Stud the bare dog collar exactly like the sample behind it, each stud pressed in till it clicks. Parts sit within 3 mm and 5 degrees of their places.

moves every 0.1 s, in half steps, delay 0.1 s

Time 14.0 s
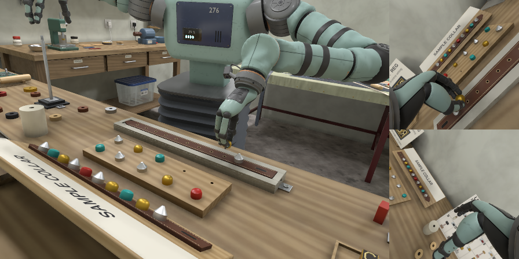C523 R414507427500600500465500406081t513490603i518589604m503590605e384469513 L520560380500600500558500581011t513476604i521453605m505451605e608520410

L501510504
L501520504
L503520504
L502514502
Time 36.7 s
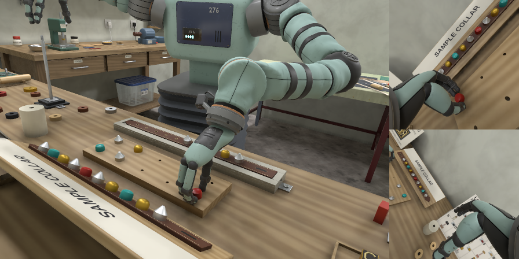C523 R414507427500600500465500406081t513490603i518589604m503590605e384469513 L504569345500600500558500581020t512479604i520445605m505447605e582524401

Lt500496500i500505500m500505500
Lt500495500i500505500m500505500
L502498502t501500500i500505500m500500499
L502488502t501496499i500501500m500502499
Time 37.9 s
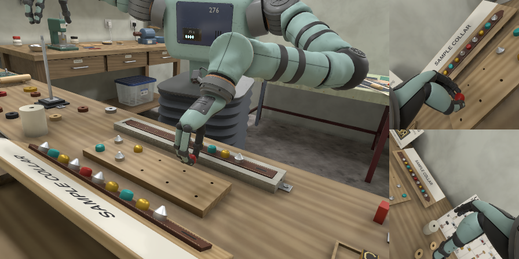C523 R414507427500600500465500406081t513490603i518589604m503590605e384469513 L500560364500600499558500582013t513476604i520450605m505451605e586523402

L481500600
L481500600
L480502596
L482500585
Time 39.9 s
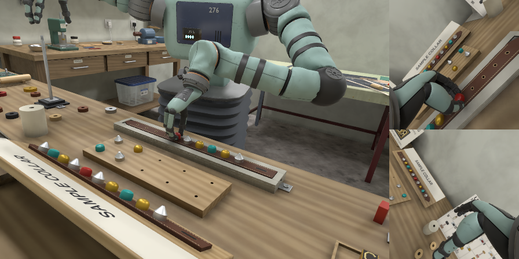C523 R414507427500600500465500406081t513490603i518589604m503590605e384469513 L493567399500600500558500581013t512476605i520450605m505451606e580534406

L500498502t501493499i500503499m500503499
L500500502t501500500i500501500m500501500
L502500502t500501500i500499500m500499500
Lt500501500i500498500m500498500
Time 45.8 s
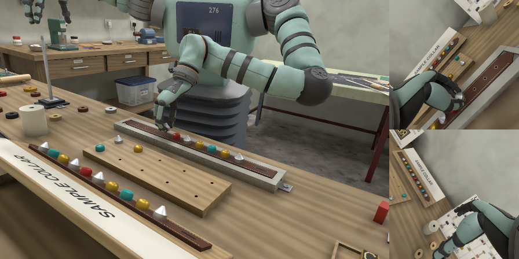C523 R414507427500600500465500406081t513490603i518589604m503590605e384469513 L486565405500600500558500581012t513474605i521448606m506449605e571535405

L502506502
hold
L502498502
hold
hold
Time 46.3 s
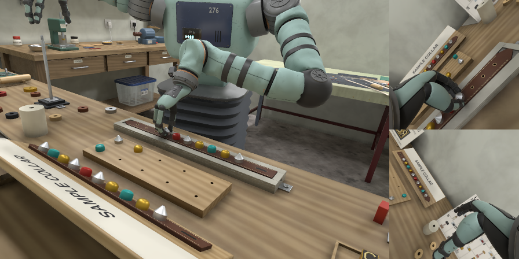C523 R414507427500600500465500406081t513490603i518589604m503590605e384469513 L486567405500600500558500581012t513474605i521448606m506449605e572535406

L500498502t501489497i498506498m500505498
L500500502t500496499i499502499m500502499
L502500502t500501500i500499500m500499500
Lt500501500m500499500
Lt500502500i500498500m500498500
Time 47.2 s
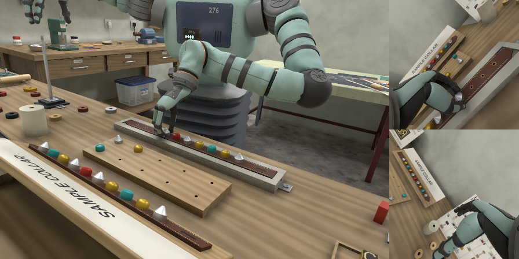C523 R414507427500600500465500406081t513490603i518589604m503590605e384469513 L486567405500600500558500581026t512481605i521441606m506442605e572536406

L502478500
L494468489
L483464477
L468476453
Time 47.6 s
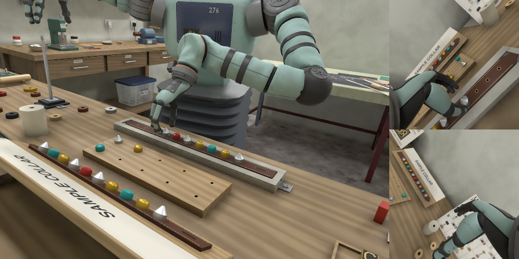C523 R414507427500600500465500406081t513490603i518589604m503590605e384469513 L484562402500600500558500581037t512485605i521436606m506436605e569532404

L458492433
L456500431
L461500438
L473498456
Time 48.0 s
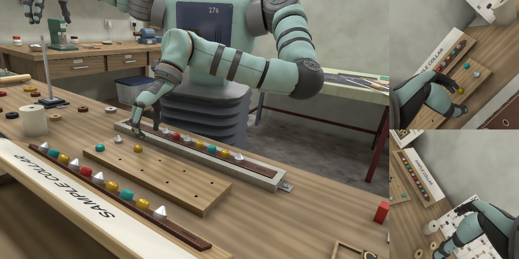C523 R414507427500600500465500406081t513490603i518589604m503590605e384469513 L475561388501600501558499581037t512485605i521436606m506436605e562529402

L485498474
L494498489
hold
hold
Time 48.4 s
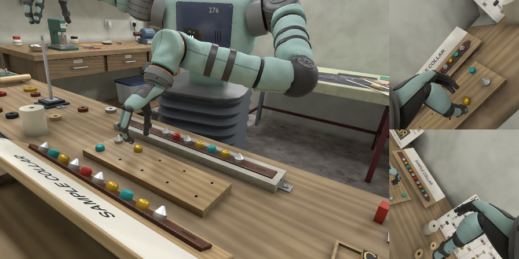C523 R414507427500600500465500406081t513490603i518589604m503590605e384469513 L472561384500600500558500581037t512485605i521436606m506436605e560528401

hold
L502514500t500491500i499506500m500506500
L502530500e503508504
L502530500t500491500i500506500m500506500
L502524500t500493499i500506500m500506500
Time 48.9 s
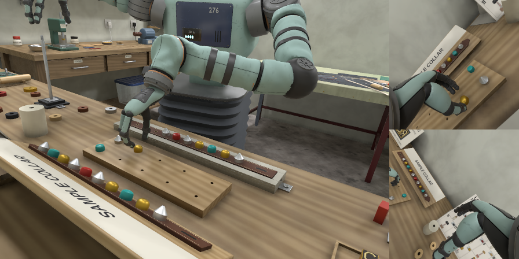C523 R414507427500600500465500406081t513490603i518589604m503590605e384469513 L472566384500600500558500581025t512478605i520441606m506441606e561530402

L502514502t500493500i500506500m500506500
L502506502t500498500i500506500m500506500
Li500506500m500506500
Li500507500m500501500
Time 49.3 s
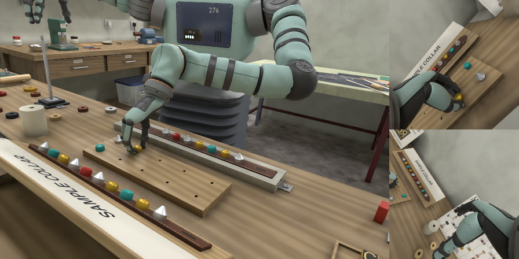C523 R414507427500600500465500406081t513490603i518589604m503590605e384469513 L472568384500600500558500581015t512475605i520447606m506447606e561531403

Lt501492498i499503499m499502499
Lt501486496i499503498m499504498
Lt502482494i499504497m499506497
L504500499t502484495
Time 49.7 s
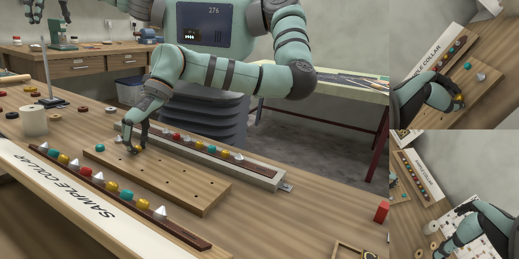C523 R414507427500600500465500406081t513490603i518589604m503590605e384469513 L472569384500600500558500581013t512474605i520448606m505448605e561531403

L502486500i499506498
L502470502i499507498
L505454515
L511450535
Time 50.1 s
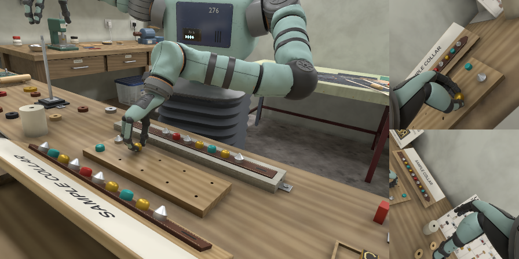C523 R414507427500600500465500406081t513490603i518589604m503590605e384469513 L472565384500600500558500581012t512473605i520448605m505448605e561529402

L519468564
L525490587
L525500589
L522502579
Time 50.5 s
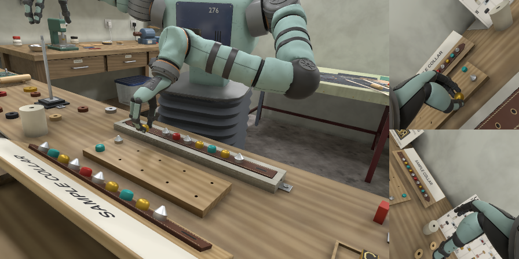C523 R414507427500600500465500406081t513490603i518589604m503590605e384469513 L476560399500600500558500581012t512473605i521448605m505448605e562531403

L516502560
L512500538
L507498517
hold
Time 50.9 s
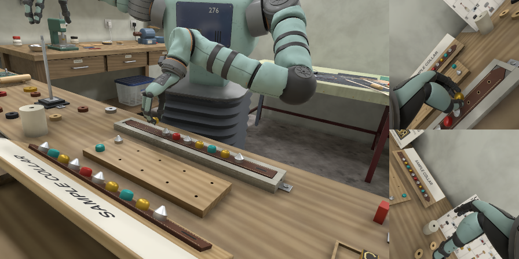C523 R414507427500600500465500406081t513490603i518589604m503590605e384469513 L479561410500600500558500581012t512473605i521448605m505448605e562534405

hold
hold
L502510502
L503522504
L502520502
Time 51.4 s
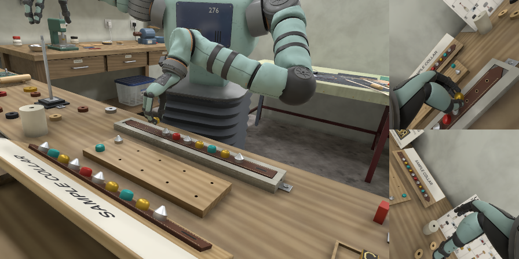C523 R414507427500600500465500406081t513490603i518589604m503590605e384469513 L479563410500600500558500582012t512473605i521448605m505448605e562535405

L502514502
L502510502
L502508502
hold
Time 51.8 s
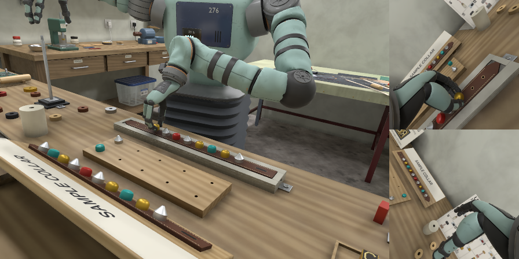C523 R414507427500600500465500406081t513490603i518589604m503590605e384469513 L479566410500600500558500581012t512473605i521448605m505448605e563537406

hold
hold
L502498502t500493498i499504499m500503499
Lt499500500i500501500m500501500
L502500500t500501500i500499500m500499500
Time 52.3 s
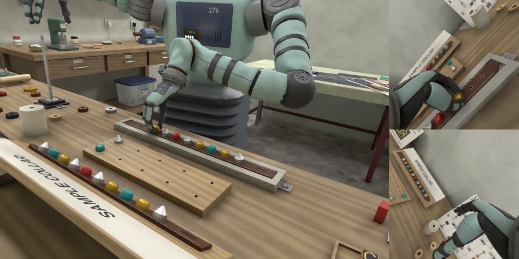C523 R414507427500600500465500406081t513490603i518589604m503590605e384469513 L479567410500600500558500581014t512474605i521448606m505448606e563537406

Lt500501500i500498500m500498500
Lt501501500i500497500m500497500
L502498502t500502500i500497500m500497500
Lt501509500i500492500m500492500
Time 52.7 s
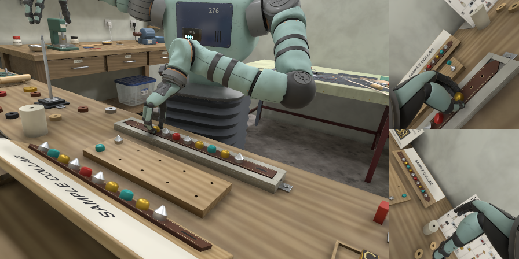C523 R414507427500600500465500406081t513490603i518589604m503590605e384469513 L479567410500600500558500581019t512476605i521445606m505445606e563537406

L502496502t500510500i500491500m500491500
L502486502
L500476500i499497500
L490468490m501499500
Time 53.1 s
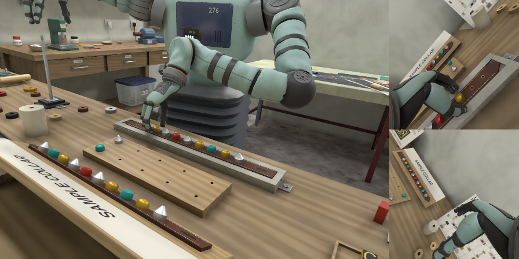C523 R414507427500600500465500406081t513490603i518589604m503590605e384469513 L479565410500600500558500581036t512485605i520436606m505436606e563536406

L477464476t501500500e477472484
L457476455e467470486
L439492439e456476492
L431500430e448478496
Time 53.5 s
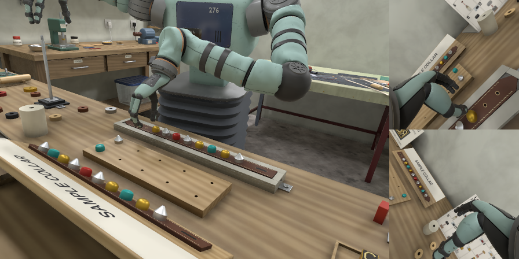C523 R414507427500600500465500406081t513490603i518589604m503590605e384469513 L470561400501600500558499581037t513485605i520436606m506436606e555530403

L431500428e445476499
L436498435
L447498445
L462498463
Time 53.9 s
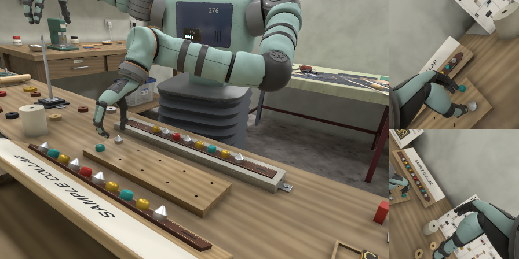C523 R414507427500600500465500406081t513490603i518589604m503590605e384469513 L455561386501600501558499581036t513485605i520436606m506436606e543525404

L477498476
L491498487
hold
hold
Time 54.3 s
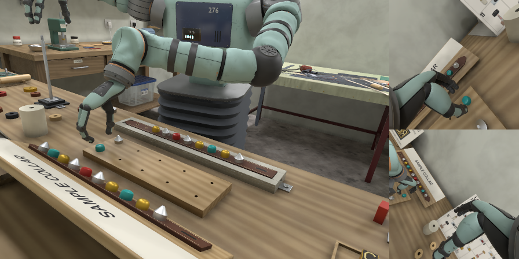C523 R414507427500600500465500406081t513490603i518589604m503590605e384469513 L452561383501600500558500581036t513485605i520436606m506436606e540524404

hold
L502512502t500494500i500506500m500506500
L500528500
L502530500t500494500i500506500m500506500
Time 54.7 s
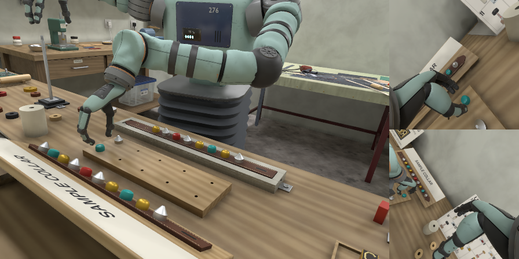C523 R414507427500600500465500406081t513490603i518589604m503590605e384469513 L452565383500600500558500581028t513482605i520440606m506440606e540525405

L502524500t500495500i500506500m500506500
L502516502t500495500i500506500m500506500
L502506502t500495500i500506500m500506500
Lt500494500i500506500m500506500
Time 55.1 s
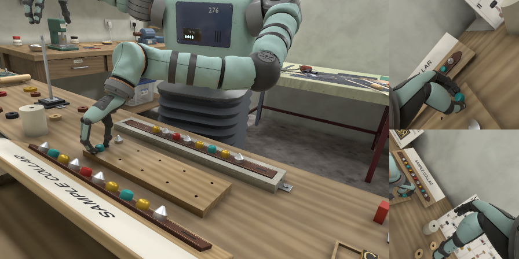C523 R414507427500600500465500406081t513490603i518589604m503590605e384469513 L452568383500600500558500581017t513477605i520447606m506447606e540527406

Lt500493499i500507499m500506499
Lt500496499i500503499m500502499
Lt500491497i499503498m499503498
Lt501486496i499505498m499504498
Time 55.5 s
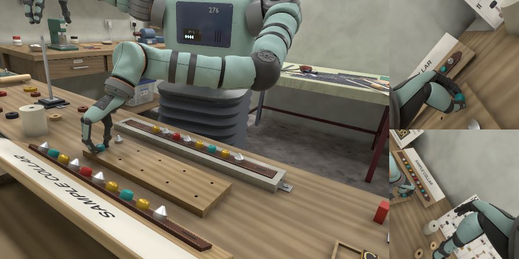C523 R414507427500600500465500406081t513490603i518589604m503590605e384469513 L452568383500600500558500581015t513477605i520450606m506450605e540527406

L504498501t501484495i499506498m499505497
L502486500
L502470502i499507498m500506498
L511454514t501487496
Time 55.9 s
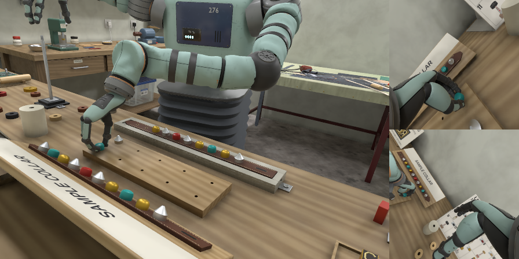C523 R414507427500600500465500406081t513490603i518589604m503590605e384469513 L452566382500600500558500582012t513474604i521449606m505450605e540526405

L520450531
L537468554e527502493
L552490578e538518497
L558498587e537528503
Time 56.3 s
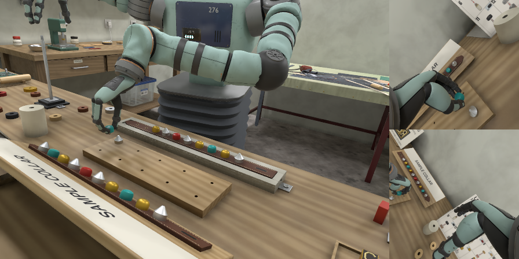C523 R414507427500600500465500406081t513490603i518589604m503590605e384469513 L459560393500600500558501581012t513474604i521449606m505449606e546527404

L558502589e532530508
L551502582e524526510
L544502571e518522509
L534500550
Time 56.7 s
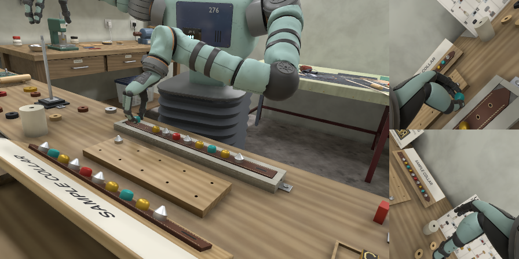C523 R414507427500600500465500406081t513490603i518589604m503590605e384469513 L470560410499600499558501581012t513474604i521449606m505449606e553533406

L523500532
L511498516
hold
Lt502487496i498508497m500506497
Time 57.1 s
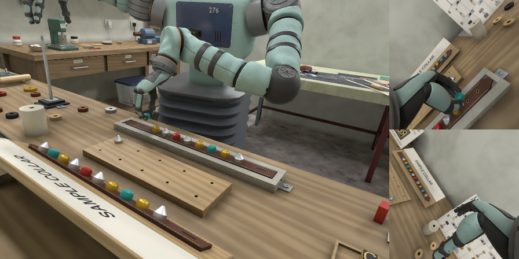C523 R414507427500600500465500406081t513490603i518589604m503590605e384469513 L472560415500600500558500581012t513474604i521449606m505449606e553534406

hold
L502500502
L502510502
L502520502
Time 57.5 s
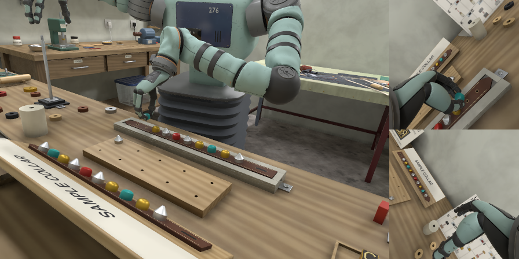C523 R414507427500600500465500406081t513490603i518589604m503590605e384469513 L472562415500600500558500581012t513475605i521449605m506450605e554535406

L502520502
L502516502
L502510500
L502506502
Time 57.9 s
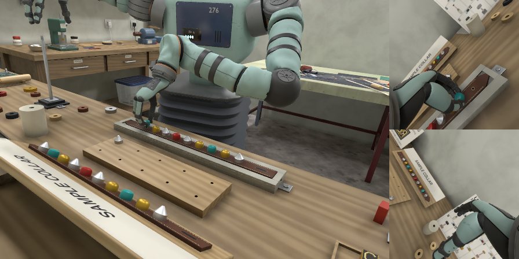C523 R414507427500600500465500406081t513490603i518589604m503590605e384469513 L472566415500600500558500581012t513475605i521449605m506450605e555537407

L502502502
L502500502
hold
hold
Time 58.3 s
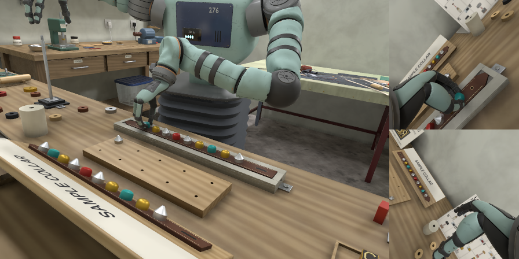C523 R414507427500600500465500406081t513490603i518589604m503590605e384469513 L472567415500600500558500581012t513475605i521449605m506450605e555537408

L502498502t501490497i498506498m500504498
Lt500497499i499502499m500501499
L502500502t500501500i500499500m500499500
Lt500501500i501499500m500499500
Lt500501500i500498500m500498500
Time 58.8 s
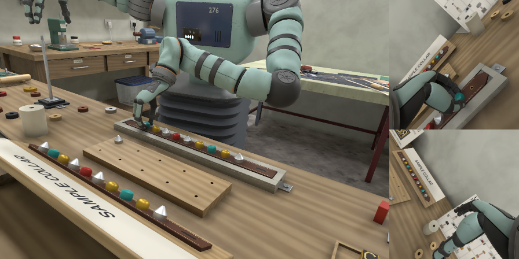C523 R414507427500600500465500406081t513490603i518589604m503590605e384469513 L472567415500600500558500581015t513477605i520448605m506449605e555537408

Lt500502500i500498500m500497500
Lt500505500i500493500m500492500
L502496502t500510500i500489500m500488500
L502488502t500507500
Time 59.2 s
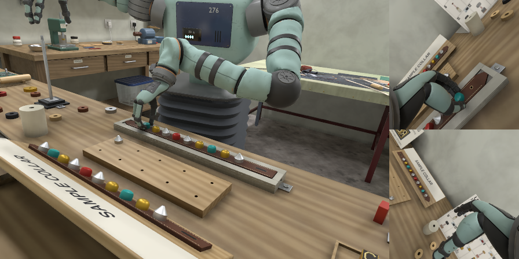C523 R414507427500600500465500406081t513490603i518589604m503590605e384469513 L472567415500600500558500581024t513480605i521443605m506443605e555537408

L502478500m500495500
L496468489
L487464474
L472476450
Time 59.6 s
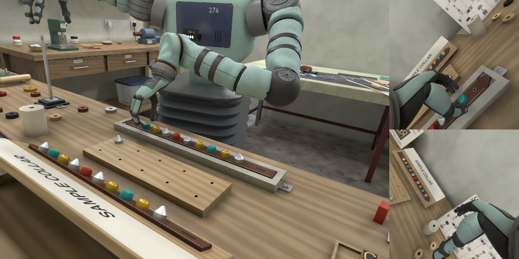C523 R414507427500600500465500406081t513490603i518589604m503590605e384469513 L471562413500600500558500581037t513486605i520436605m506436605e553534406

L460492432
L460498428
L465498437
L475500456
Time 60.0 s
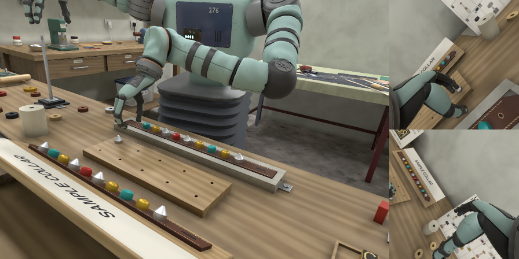C523 R414507427500600500465500406081t513490603i518589604m503590605e384469513 L463561399501600501558499582037t513486605i520436605m506436605e548530404

L484498472
hold
L502496498
hold
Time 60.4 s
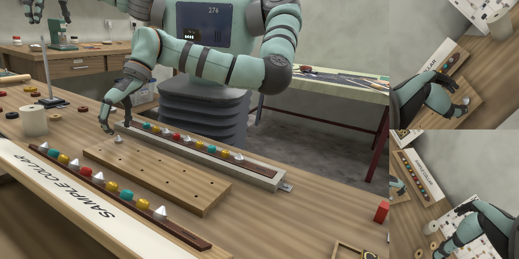C523 R414507427500600500465500406081t513490603i518589604m503590605e384469513 L459561394500600500558500581037t513486605i520436605m506436605e547528404

hold
L502514500t500494500i500505500m500505500
L500530500
L502532500t500494500i500506500m500505500
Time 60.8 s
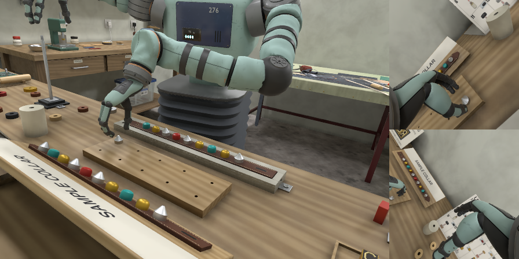C523 R414507427500600500465500406081t513490603i518589604m503590605e384469513 L459565393500600500558500581030t513482605i520439605m506439605e547530405

L502526500t500495500i500506500m500505500
L502514502t500495500i500506500m500505500
L503504504t500496500i500506500m500505500
L502500502t500495500i499506500m500505500
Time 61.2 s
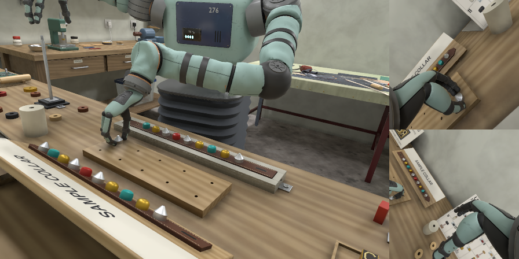C523 R414507427500600500465500406081t513490603i518589604m503590605e384469513 L459569393500600500558500581019t513477605i521446606m506445605e547532406

Lt500495500i499506500m500505500
Lt500494500i500506500m500505500
Lt500496499i500502499m500501499
Lt500491497i499503498m499502498
